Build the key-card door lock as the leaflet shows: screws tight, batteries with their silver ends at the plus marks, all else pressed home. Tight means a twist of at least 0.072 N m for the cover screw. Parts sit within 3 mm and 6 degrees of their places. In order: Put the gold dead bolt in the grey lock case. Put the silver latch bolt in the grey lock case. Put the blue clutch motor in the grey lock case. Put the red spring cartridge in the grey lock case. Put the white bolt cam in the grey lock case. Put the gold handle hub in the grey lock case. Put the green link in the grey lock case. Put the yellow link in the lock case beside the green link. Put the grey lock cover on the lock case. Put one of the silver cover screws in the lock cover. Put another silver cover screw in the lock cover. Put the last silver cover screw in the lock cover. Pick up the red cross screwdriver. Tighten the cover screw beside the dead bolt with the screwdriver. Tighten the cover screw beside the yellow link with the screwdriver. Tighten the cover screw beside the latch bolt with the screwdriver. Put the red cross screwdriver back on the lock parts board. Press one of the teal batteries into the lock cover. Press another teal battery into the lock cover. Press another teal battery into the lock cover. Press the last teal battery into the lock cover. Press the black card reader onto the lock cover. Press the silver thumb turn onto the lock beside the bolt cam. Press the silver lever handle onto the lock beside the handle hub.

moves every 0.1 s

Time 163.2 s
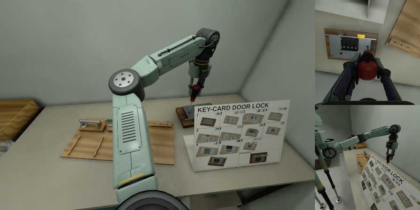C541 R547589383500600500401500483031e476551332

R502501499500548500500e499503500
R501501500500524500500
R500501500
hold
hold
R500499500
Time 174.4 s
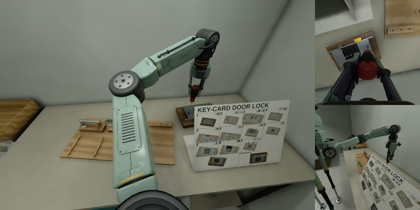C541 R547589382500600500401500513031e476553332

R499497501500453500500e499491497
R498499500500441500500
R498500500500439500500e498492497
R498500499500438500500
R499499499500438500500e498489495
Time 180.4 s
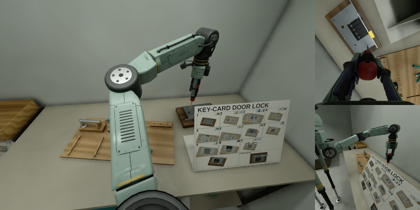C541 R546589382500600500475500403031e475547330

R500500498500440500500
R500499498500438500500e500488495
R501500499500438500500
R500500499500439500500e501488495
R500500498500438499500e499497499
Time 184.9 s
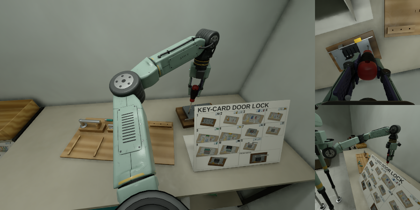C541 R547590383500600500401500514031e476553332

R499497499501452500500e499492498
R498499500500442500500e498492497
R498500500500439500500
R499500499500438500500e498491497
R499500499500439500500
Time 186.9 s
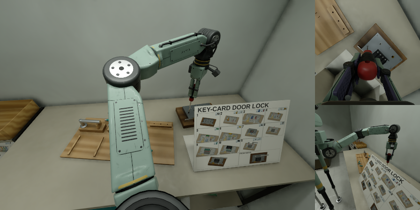C541 R548589381500600500547500588031e476541328

R501500501500442500500
R500504501500464500500
R500505499501491500500
R500504499500522500500
R499503499500547500500
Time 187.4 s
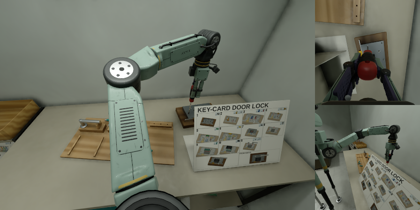C541 R548590382500600500507500600031e476542329

R499502499500559500500e497512504
R499502499500563500500
R498502500500563500500e497508502
R498502501499562500500e498505501
R498502500500563500500
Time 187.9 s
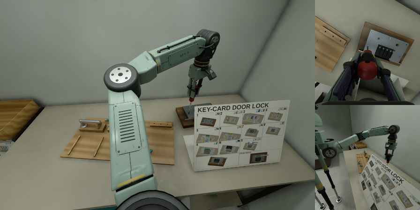C541 R547590381500600500592500540031e475547330

R498502501500563500500e499509503
R498502501500563500500
R498502501500563500500e501509504
R499502502500563500500
R499502502500564500500e501508503
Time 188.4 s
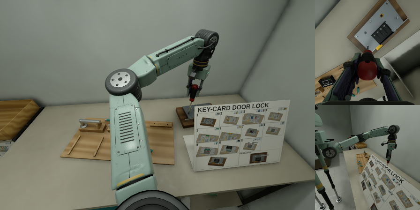C541 R546590382500600500576500435031e474552332

R499502502500563500500
R500502502500562500500e501499500
R500502502500563500500e501494499
R501502502500562500500
R501502502500562500500e502505502
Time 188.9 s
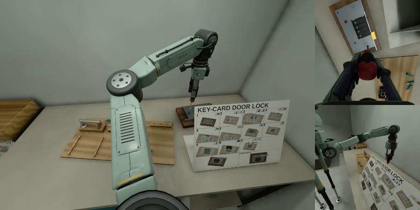C541 R546590382500600500473500404031e475553332

R501502502500562500500
R501502500501562500500e500496499
R501502499501562500500e500494499
R501502500500563500500e501499500
R501502500500557500500
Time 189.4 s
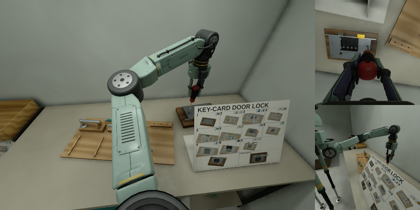C541 R547590383500600500401500483031e476552332

R500502500500537500500
R500502500
R500502501500502500500
hold
hold
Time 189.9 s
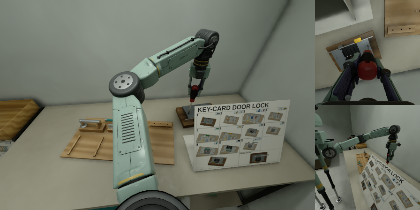C541 R547590383500600500401500516031e476554333

R500499500
R499496501500496500500
R499496501500475500500e501493499
R500497501500452501500e500490497
R498499500500440500500
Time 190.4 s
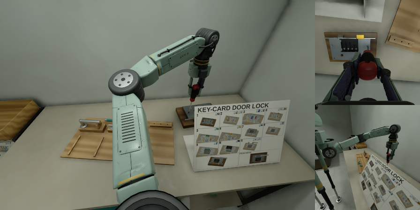C541 R547589383500600500405500470031e476552332

R498500500500439500500e498492497
R498500499500439500500
R500499498500439500500e499490496
R500500499500438500500
R499499498500438500500e499489496
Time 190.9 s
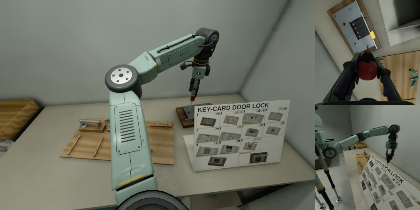C541 R546589382500600500485500401031e475547330

R500500498500439500500
R500499498500438500500e499487495
R500500499500438500500
R499499499500438499500e499486494
R500500499500439499500e499496498
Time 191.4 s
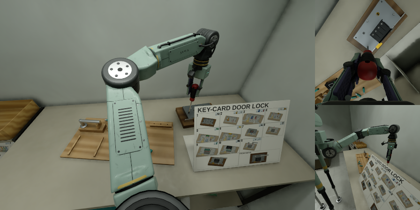C541 R546589381500600500583500444031e475542328

R501499499500438500500
R502500498500439500500
R501500499500438500500e501502501
R502500500500438500500
R502500501500439500500
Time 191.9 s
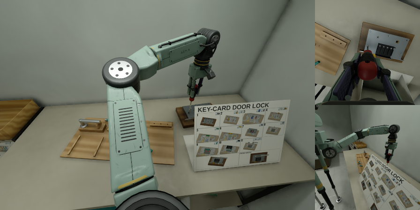C541 R547589381500600500587500550031e475541328

R501499501500439500500e501500501
R502499501500438500500
R502500501500438500500
R501501500501443500500e501489495
R500503500501463500500
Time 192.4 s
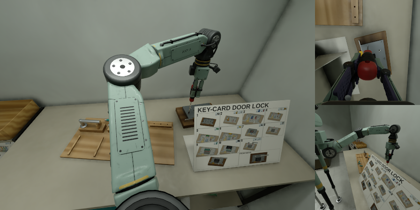C541 R548590381500600500498500600031e476539327

R500505501500490500500
R500505501499520500500
R499503499500543500500e497508503
R499503499500554500500
R499503499500556500500e496511503
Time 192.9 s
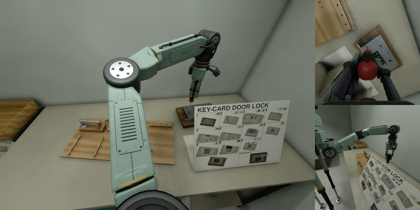C541 R548590381500600500551500586031e476542328

R498503500500557500500
R498503500500556500500e496511503
R498503500500557500500
R498503501500557500500e497507502
R498503501500557500500e498503501
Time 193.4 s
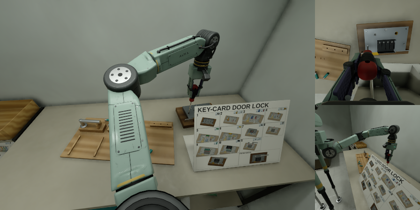C541 R547590381500600500600500503031e475547330

R498503501500557500500
R499503502500557500500e500508503
R499503502500555500500
R499503502500557500500e500509503
R500503502500556500500
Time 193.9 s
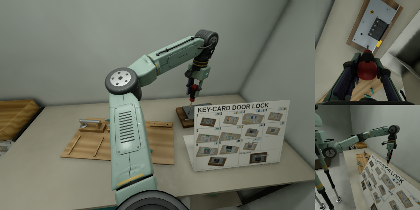C541 R546590382500600500555500417031e474550331

R500503502500556500500e501508503
R500503502500557500500
R500503502500557500500e501506502
R501503502500557500500e501504501
R501503502500557500500e499497498
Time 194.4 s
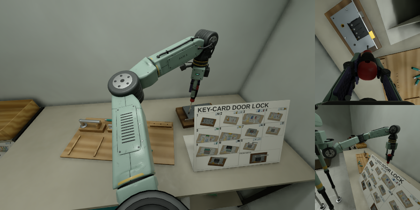C541 R547590383500600500459500409031e476553332

R501503500501554500500e499496499
R501503499501534500500
R500503501500515500500
hold
hold
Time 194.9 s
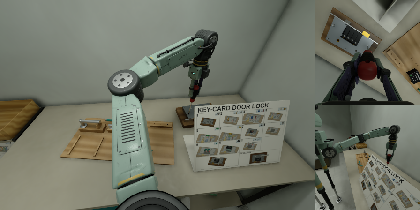C541 R547590383500600500427500432031e476552332

R500502499501498500500
R500500500500494500500
R500495500500495500500
R501488501500498500500
R503480503501495500500
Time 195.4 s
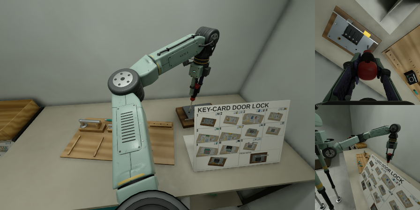C541 R547587383500600500432500427031e476551332

R505478507500488500500
R505485507500472500500e514485499
R504494505500458500500e509488498
R504497503501450500500e505492498
R505498505500447500500e508493499
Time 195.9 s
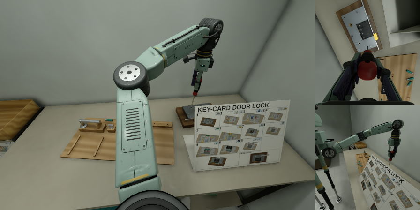C541 R549581386500600500490500400031e481545331

R506498506500447500500e510493499
R505499507500447500500e511494500
R506499506501447500500e511495501
R507499507501448500500e512495500
R507500509500447500500e513495499
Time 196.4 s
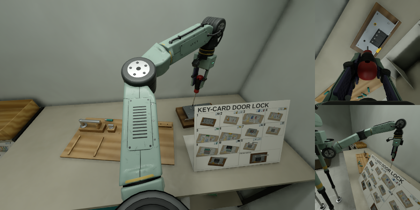C541 R553581389499600500576501436031e487542331

R507500509500446500500e514495499
R507499507501446500500e513495500
R507499507501446500500e513496499
R506499507501448499500e512497501
R506499509500446499500e514498500
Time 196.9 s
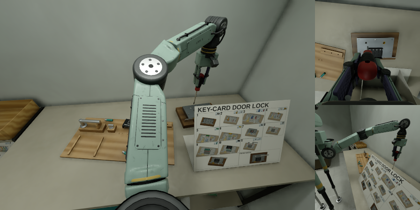C541 R556581394500600500596500528031e494540330

R507499509500447500500e516498499
R507499507501448500500e515498500
R507499507501448500500e514498499
R507499507501446500500e516499499
R506500507500447500500e515500499
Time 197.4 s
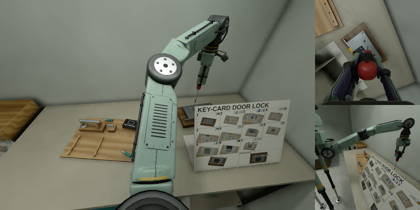C541 R560580398500600500532500595031e503540330

R505501506500447500500e512500499
R504501505501451500500e510500500
R504502504501458500500e508501500
R503506505500474500500e507504500
R503510504500491500500
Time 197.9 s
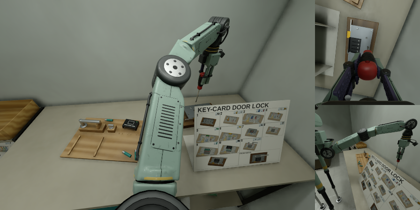C541 R562583400500600500464500593031e508541330

R503508502
R501503501
hold
hold
R502502501
R503505502500499500500
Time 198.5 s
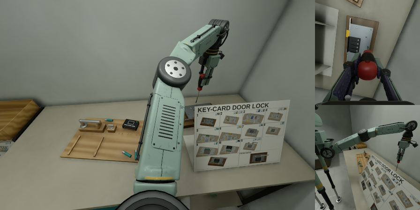C541 R563584401500600500464500593031e509542331

R505508503
R505509504500500500500
R504508503
R502506501
R501505500
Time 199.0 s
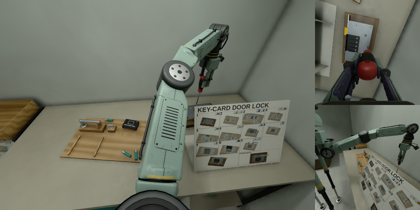C541 R565589402500600500463500593031e512545331

R500504500500504500500
R500503500500525500500
R500502499500548500500e495501501
R500502499500558500500
R499502499500562500500e495501501
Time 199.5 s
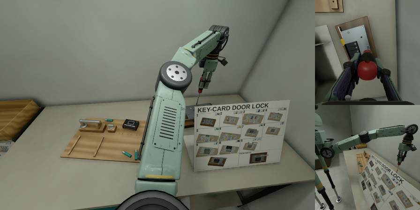C541 R565590402499600500519500598031e511546332

R499502499500563500500
R499502499500561500500
R499502500500562500500e496502501
R499501501499561500500
R499501501499562500500
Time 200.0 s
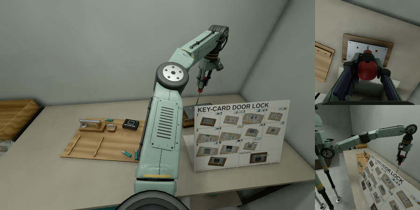C541 R564589401499600500597501526031e509547332

R499501500500563500500e495502501
R498501501500563499500
R497501501500563499500e495502502
R499501501500561500500
R499501501500562500500e501501502
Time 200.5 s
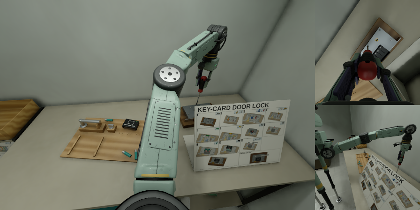C541 R563589402500600500565500424031e508548333

R499501502500562500500
R500501502500562500500
R500501502500562500500e504503501
R502501501500563501500
R502501501500561501500
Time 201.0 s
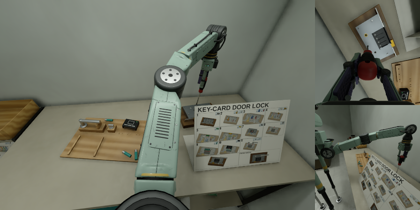C541 R563589403500600500459500409031e509549333

R501501501500561500500e503501501
R501501502499561500500
R501501501500557500500
R501501501500538500500
R500501501500514500500
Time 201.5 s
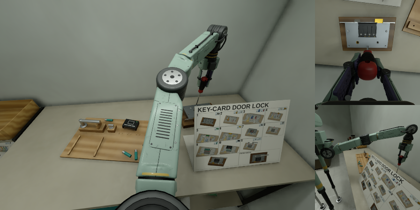C541 R564589403500600500401500484031e511551334

hold
R500501500
hold
hold
R500498500
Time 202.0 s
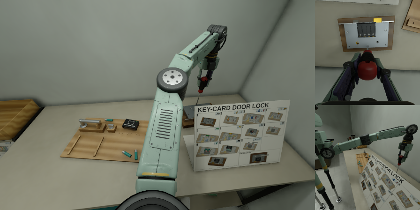C541 R564589403500600500401500486031e511551334

R499496501500495500500
R500496499501475501500e499494498
R500498499501453501500e498494498
R498499499500441500500
R497499499500438499500
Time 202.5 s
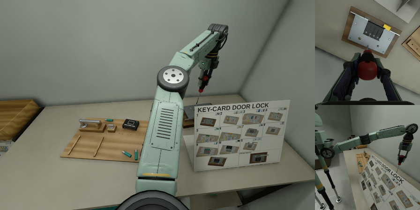C541 R563588403500600500424500435031e510549333

R499500499500438500500e497497499
R500500498500438500500
R500499498500438500500
R500500498500438500500e497498498
R500500498500437500500
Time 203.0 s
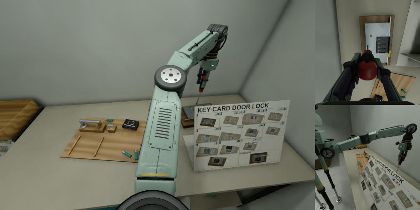C541 R563589402499600500526500404031e509549333

R501499499500439500500
R501499499500440500500e500496498
R501500499500438500500
R501499499500438500500
R500500499500438499500e499496500
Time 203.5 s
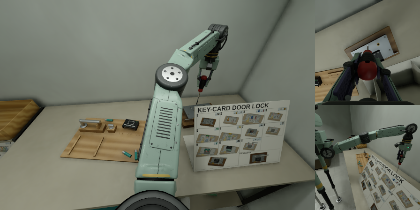C541 R564588401500600500598500482031e509548333

R502500500500439500500
R502499499501439500500
R503500499501438500500e502497500
R501500502500437500500
R501499502500439500500e506497498
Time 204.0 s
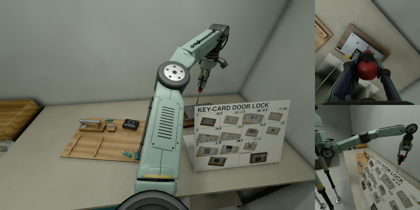C541 R564588401500600500559500581031e510546332

R501500502500439500500
R500499501501438500500
R500501502500442500500e503498498
R500503502500463500500
R500505500500490500500
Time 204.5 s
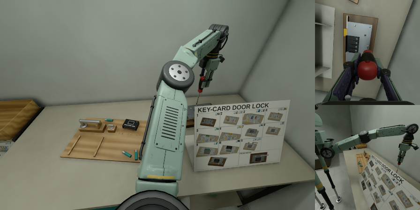C541 R565589402500600500466500594031e512545331

R500504499500522500500
R500502499500547500500
R500502499500559500500e495502501
R499502499500562500500
R499502499500562500500
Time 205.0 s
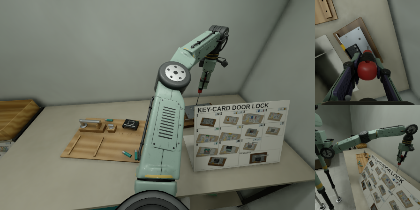C541 R565590402500600500540500592031e510546332

R499502499500563500500e495502501
R499502499500562500500
R498502499500562500500
R498502501499562500500e498502500
R498502501499563500500
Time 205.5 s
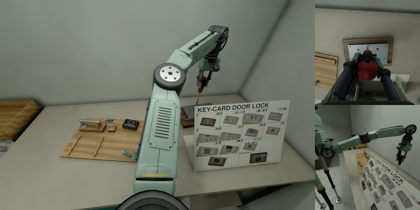C541 R564589401500600500600500504031e508547333

R498502501500563500500
R498502501500562500500e499502502
R499502503499563500500
R500502501500563501500
R501502501500561501500
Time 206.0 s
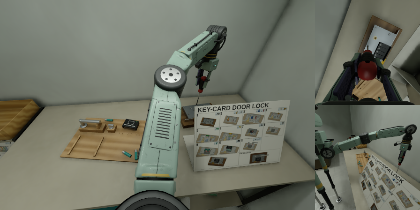C541 R563589402500600500546500411031e508549333

R500502501500562500500e501502501
R500502502499562500500
R500502501500561500500
R500502501500562500500e501502501
R501502502499563500500
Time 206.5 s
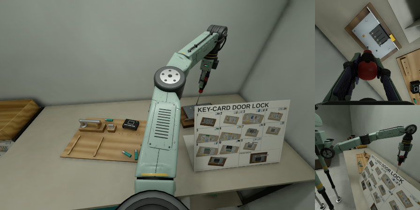C541 R563589403500600501440500420031e509550334

R501502502499562500500
R502502501500558501500e503501500
R500502501500538500500
R500502500500514500500
hold
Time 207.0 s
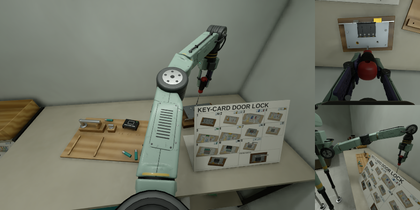C541 R564590403500600500401500486031e510551334

hold
R500499501
R501496500500495501500
R499496500500475500500
R498497499501452500500
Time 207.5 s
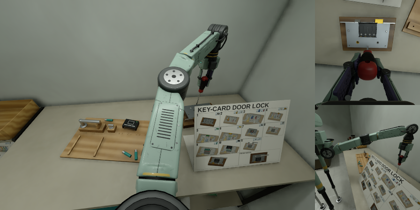C541 R564589403500600500404500472031e511550333

R497499500500441500500e496497499
R499500499500439500500
R500499498500439500500
R499499498500439500500e497496499
R499500498500438500500
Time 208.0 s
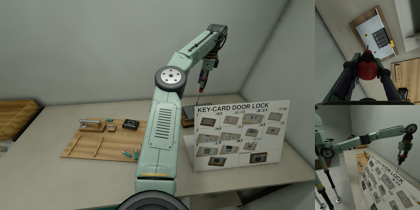C541 R563589402500600500481500402031e509549333

R500500498500438500500
R501500498500439500500e499497499
R501500498500438500500
R501499499500439500500
R500499499500437499500e499497500
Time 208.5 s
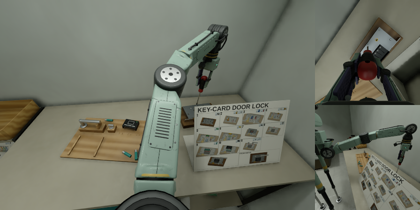C541 R563589401499600500580500440031e508548333

R502500500500437500500
R501499499500439500500e501495498
R502500500500440500500
R502500500501437500500
R502500501500438500500e503497498
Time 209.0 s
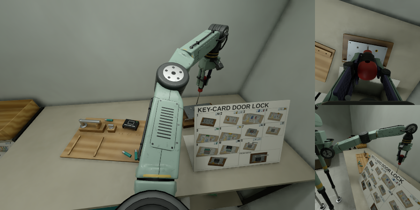C541 R564588401500600500588500547031e509547332

R501500501500438500500
R501499501500438500500
R501500500501438500500e502498499
R501499501501438500500
R500500502500442500500e503497498
